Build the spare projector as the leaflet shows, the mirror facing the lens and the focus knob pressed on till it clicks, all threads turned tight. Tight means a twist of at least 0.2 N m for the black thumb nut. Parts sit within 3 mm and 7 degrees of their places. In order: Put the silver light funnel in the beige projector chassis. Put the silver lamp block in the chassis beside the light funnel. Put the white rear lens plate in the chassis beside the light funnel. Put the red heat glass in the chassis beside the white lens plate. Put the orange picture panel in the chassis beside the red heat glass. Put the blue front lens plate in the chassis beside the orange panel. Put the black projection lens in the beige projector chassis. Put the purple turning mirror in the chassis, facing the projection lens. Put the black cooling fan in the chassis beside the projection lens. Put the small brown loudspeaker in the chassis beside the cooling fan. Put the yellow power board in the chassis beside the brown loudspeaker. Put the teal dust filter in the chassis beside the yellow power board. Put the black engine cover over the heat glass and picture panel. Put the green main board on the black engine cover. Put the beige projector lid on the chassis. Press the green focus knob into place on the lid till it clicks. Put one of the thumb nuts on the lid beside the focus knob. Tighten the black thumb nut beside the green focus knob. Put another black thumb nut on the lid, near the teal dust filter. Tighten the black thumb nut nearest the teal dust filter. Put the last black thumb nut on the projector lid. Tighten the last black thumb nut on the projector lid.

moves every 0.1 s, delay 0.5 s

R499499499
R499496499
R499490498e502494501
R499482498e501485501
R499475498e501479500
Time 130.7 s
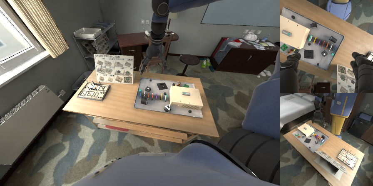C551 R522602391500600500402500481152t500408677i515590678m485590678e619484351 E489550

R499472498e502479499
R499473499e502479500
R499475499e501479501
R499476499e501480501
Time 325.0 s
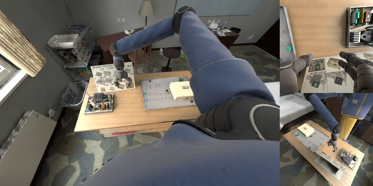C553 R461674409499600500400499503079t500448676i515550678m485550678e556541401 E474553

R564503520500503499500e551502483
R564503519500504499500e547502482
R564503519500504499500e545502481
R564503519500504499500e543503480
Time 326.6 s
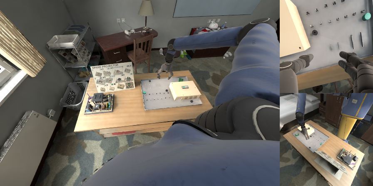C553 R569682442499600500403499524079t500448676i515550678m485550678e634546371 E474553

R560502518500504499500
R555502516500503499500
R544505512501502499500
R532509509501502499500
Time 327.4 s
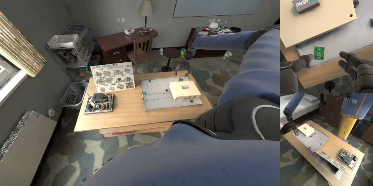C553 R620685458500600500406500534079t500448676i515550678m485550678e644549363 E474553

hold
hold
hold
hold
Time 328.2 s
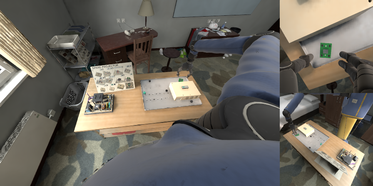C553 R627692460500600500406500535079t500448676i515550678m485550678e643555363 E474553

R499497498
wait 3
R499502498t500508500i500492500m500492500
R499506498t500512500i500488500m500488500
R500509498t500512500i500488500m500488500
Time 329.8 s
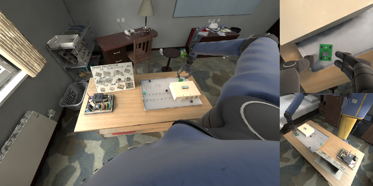C553 R628700460501600501407500536047t500465676i515535678m485534678e642558364 E474553

Rt500498501i500500501m500500501
hold
R499498498
hold
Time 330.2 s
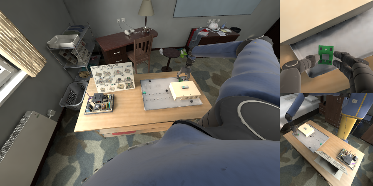C553 R628705459500600500407500536039t500469676i515531677m485531677e640560365 E474553

hold
Rt500504500i500495500m500495500
Rt500505500
Ri500494500m500495500
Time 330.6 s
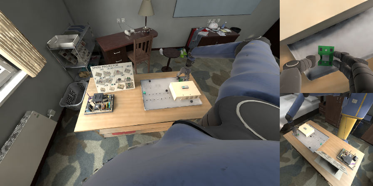C553 R628707460500600501407499536039t500469677i515530678m485530678e640562366 E474553

Rt500506500i500494500m500495500
Rt500506500i500494500m500495500
Rt500506500i500499500m500494500
Rt500502499i500498499m500499499
Rt500507497i500494498m500495498
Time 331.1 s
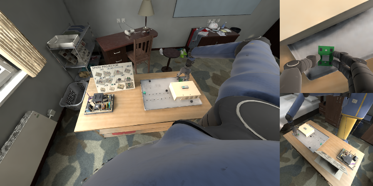C553 R628707459500600500407500536033t500471677i515526678m485526678e640562366 E474553

Rt500512496i500490497m500491497
Rt500517494i500487496m500488496
R499498499
R499492499
R499482499e499493502
R500465498
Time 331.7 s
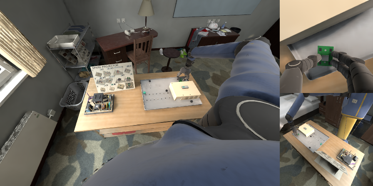C553 R628707460500600500407500536028t500473677i515524678m485524678e639562366 E474553

R497452497
R485449493500497500500
R469455489499492500500
R452471484499488499500
R441486481499485499500e492494508
R434494479499484500500e489496512
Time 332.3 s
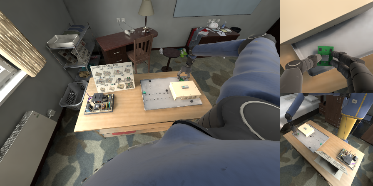C553 R627700459500600501407499536028t500473677i515524679m485524678e642557364 E474553

R432494479499484500500e486496515
R433495478499484500500e484499516
R433494478500483501500e481496516
R433495478499483501500
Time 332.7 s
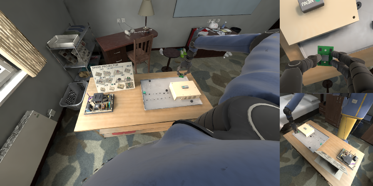C553 R613683455500600501403500524028t500473677i515524679m485524678e646551360 E474553

R434494478499484500500
R433495478499484500500
R434495478500484501500e472497521
R433494478500483501500e467496523
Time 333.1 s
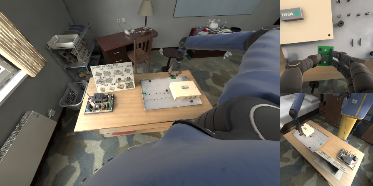C553 R589681448501600501400501504028t500473677i515524679m485524678e642549364 E474553

R434494478500483501500e465497523
R434495478499484500500e462500524
R434495478499484500500e459499524
R433494478500484500500e455498524
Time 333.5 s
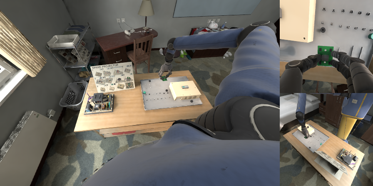C553 R558679438501600501403501477028t500473677i515524679m485524678e630547374 E474553

R434494479500484501500e454496522
R434494478500484501500
R434495478500483500500
R434494478500483500500e446500518
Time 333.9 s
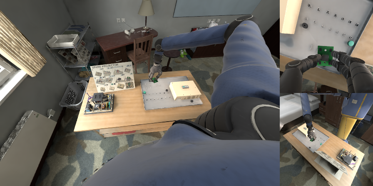C553 R534677431500600501409500458028t500473677i515524679m485524678e619545381 E474553

R433495478500484501500e443497516
R434495478500484501500
R434494479500484500500
R434495478500484500500
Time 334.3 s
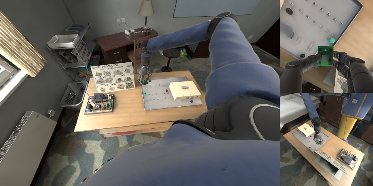C553 R507677423500600501422500438028t500473677i515524679m485524678e600545391 E474553

R434494478500484501500e438499505
R434494478500484501500e439496503
R434494478500483500500
R433493478500483500500
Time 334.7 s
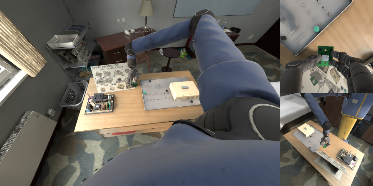C553 R476676413500600501441500419028t500473677i515524679m485524678e570544399 E474553

R434497477500484501500
R434495478500484501500e439498491
R435495479501484501500
R434494478501484500500
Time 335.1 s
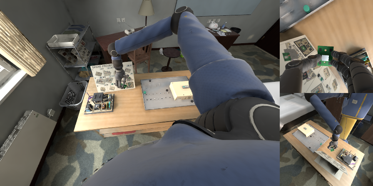C553 R453673406500600500459500409028t500473677i515524679m485524678e551541401 E474553

R437496479501485500500
R445506481500487501500
R457518485500489501500e456513484
R475526491500493501500
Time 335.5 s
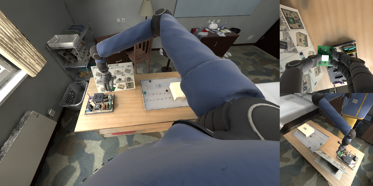C553 R425672398500600499482499402028t500473677i515524679m485524678e524542399 E474553

R488527496501497501500
R498522499
R501513499
R501505499
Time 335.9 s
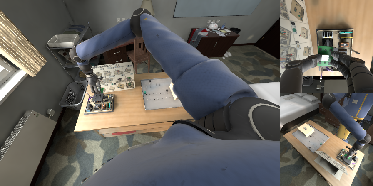C553 R400672390500600500503500400028t500473677i515524679m485524678e500542392 E474553

hold
hold
R499499499
hold
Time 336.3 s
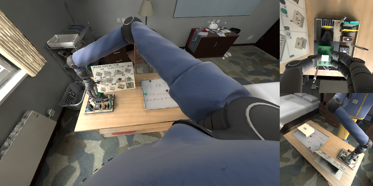C553 R393683388500600500510500400028t500473677i515524679m485524678e491549389 E474553

hold
hold
hold
hold
R500499499
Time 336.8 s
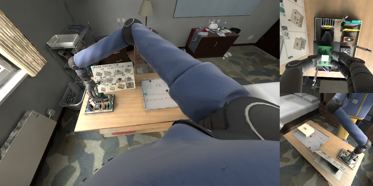C553 R393684388499600500510500400028t500473677i515524679m485524678e491550389 E474553

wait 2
R501501496500500499500
R501504495501500498500
R500506495
R499505497
R500505498
R500504499
R500502499
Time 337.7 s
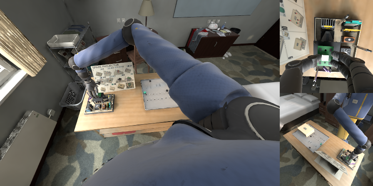C553 R393685388499600500510500400028t500473677i515524679m485524678e491550389 E474553

hold
hold
hold
hold
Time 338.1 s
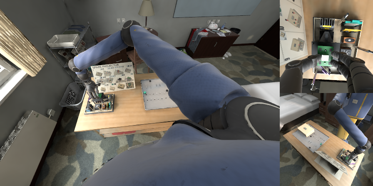C553 R393688387501600501510501400028t500473677i515524679m485524678e490552388 E474553

Rt500515495i500489496m500489496
Rt500507497i500496498m500496498
Rt500499499i500503499m500503499
Rt500496500i500506500m500506500
Rt500495500i500507500m500507500
Rt500495501
Rt500496500i500502500m500502500
Rt500497500
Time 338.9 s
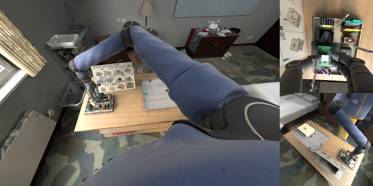C553 R393688387501600501510500400028t500473676i515524678m485524678e490552388 E474553

R499495499
R499489499t500500501
R500478498t500501500
R502467498t500502500
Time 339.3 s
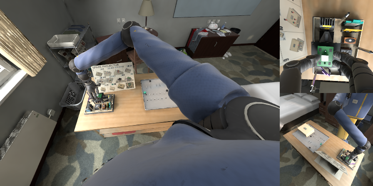C553 R393688387501600501510501400040t500468676i515530678m485531678e489552388 E474553

R513466500
R529476503e528481511
R546488506
R558495508
R566498508
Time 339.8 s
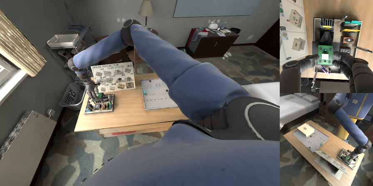C553 R393684387501600501510501400040t500467677i515530678m485530678e490550389 E474553

R568499507e561494515
R568499507e562494512
R567498507e562495509
R568499507e563497506
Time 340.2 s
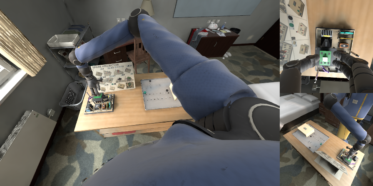C553 R404673389500600501510501400039t500469677i515530678m485530678e502541393 E474553

R568499508e565497503
R568500508e565498500
R568498508e567497497
R568498508e565498493
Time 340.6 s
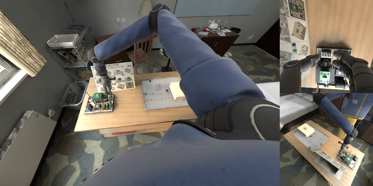C553 R432674392500600501510501400039t500469677i515530678m485530678e528538399 E474553

R568499507e566499490
R568500507e567500486
R567497508e566499483
R568500507e564502480
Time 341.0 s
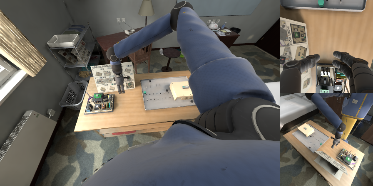C553 R463674396500600501510501400039t500469677i515530678m485530678e562536400 E474553

R567498508e563501477
R568499507e563503473
R568498508e563504469
R568499508e561506466
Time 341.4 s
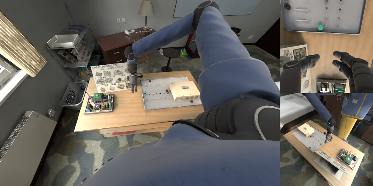C553 R488674399500600501510501400039t500469677i515530678m485530678e583535396 E474553

R567498508e558508464
R567498507e555509462
R567498507e552510460
R568499507e549513458
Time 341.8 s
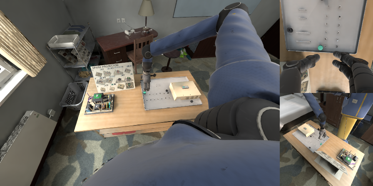C553 R516674402500600501510501400039t500469677i515530678m485530678e610536386 E474553

R567499508e549519455
R567499508e543522456
R568498508500500499500e538518457
R568498507e533515459
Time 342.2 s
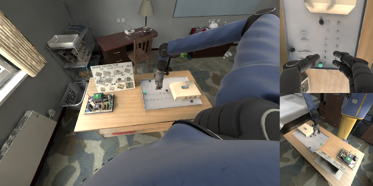C553 R545674406500600501510501400039t500469677i515530678m485530678e634538371 E474553

R567498508e528513461
R564499507e523513465
R557499506
R548498505
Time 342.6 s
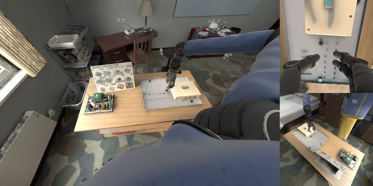C553 R573674409500600501510501400039t500469677i515530678m485530678e654545352 E474553

R539498505
R528497504
R517498501
R509498500
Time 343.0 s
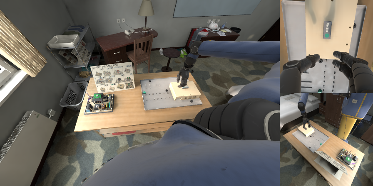C553 R601674413499600500510500400039t500469677i515530678m485530678e666551335 E474553

hold
hold
R499498498500500500500
hold
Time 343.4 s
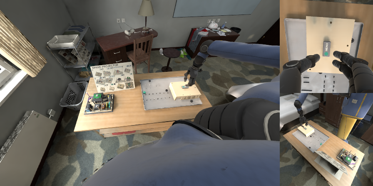C553 R619673415500600500510500400039t500469677i515530678m485530678e671555326 E474553

hold
hold
hold
hold
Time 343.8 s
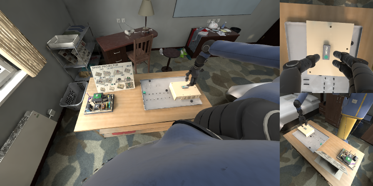C553 R620673415500600500510500400039t500469677i515530678m485530678e671555326 E474553

R498498499
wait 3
R499504499t500498500i500502500m500502500
R498510499
R498519499500500501500
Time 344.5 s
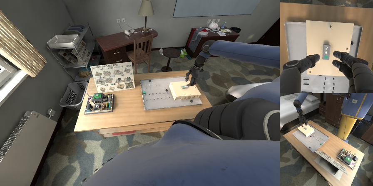C553 R620673415500600500510500400039t500469677i515530678m485530678e671555326 E474553

R498525499
R499525499
R499520499
R499513498
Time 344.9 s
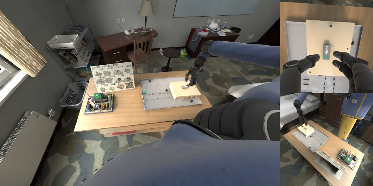C553 R620675416500600500510500400040t500468677i515531678m485531678e671554326 E474553

R499508498
hold
hold
hold
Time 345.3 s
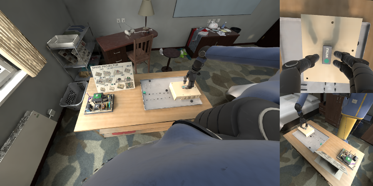C553 R620685416500600500510500400043t500467677i515532678m485532678e669554330 E474553

hold
hold
Rt500505500i500495500m500495500
hold
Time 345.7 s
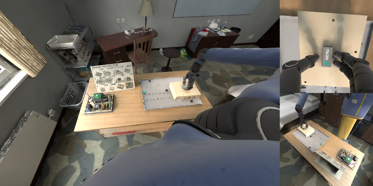C553 R619688416499600500510500400043t500467677i515532678m485532678e668554331 E474553

Rt500505500
Rt500505500i500496500m500496500
Rt500505500i500496500m500495500
Rt500505500i500496500m500499500
Rt500505500i500501500m500501500
Rt500505498i500497499m500496499
Rt500513495i500490497m500488497
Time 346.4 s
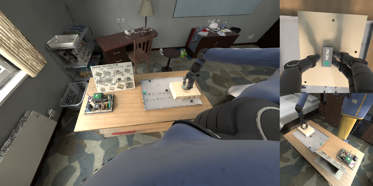C553 R619688416499600500510500400034t500471677i515528678m485528678e669554331 E474553

R500500498t500520491i500482494m500481494
R500495498t500522490i500481493m500480493
R500488498t500523490i500481494
R497477498t500522491
R492465498
R479464496
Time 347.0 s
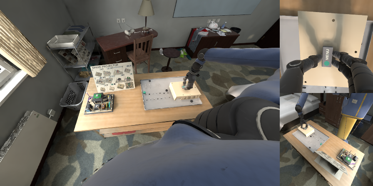C553 R619689416499600500510500400027t500477676i515526678m485526678e669554331 E474553

R462474493
R447485491
R437489490
R432489489
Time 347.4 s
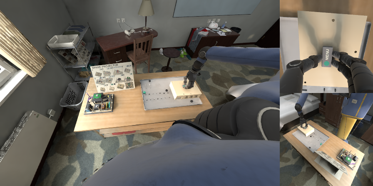C553 R618681415499600501510501400026t500477676i515526678m485526678e670554328 E474553

R431489487
R432489486
R432489487e470490538
R431489488e465489541
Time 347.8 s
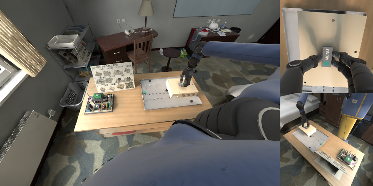C553 R602674413499600501510501400026t500477676i515526678m485526678e668553332 E474553

R431489489e460489542
R431490487e457493541
R432489487e456492539
R432489487e453492538
